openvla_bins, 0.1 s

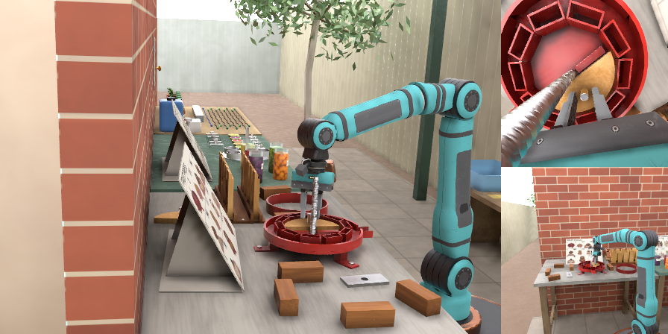R 166 132 1674, -7 99 13, -96 -10 26, 28. Camera 594, 4 -97 -23

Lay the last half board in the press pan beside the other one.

126 112 125 127 126 128 65
